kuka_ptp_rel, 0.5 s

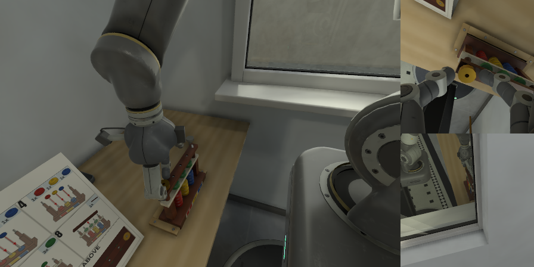R joints 38 16 45 135 -30 41 77, 425 23 175, 0 0 -100, 42 -91 0, 35, tips 0 -31 176, 30 113 167, 0 28 178, -30 123 158. Torso joints 721. Base. Camera 216 230 511, 36 -72 -59, -91 -42 -5

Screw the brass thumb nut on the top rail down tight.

PTP_REL {A1 11.69, A2 4.88, A3 13.57, A4 0.07, A5 -10.94, A6 2.72, A7 -51.35}
GRIP(35.5)
SET_index({index_x 0.0, index_y 5.5, index_z -4.4})
SET_ring({ring_x 0.0, ring_y 1.2, ring_z -1.1})
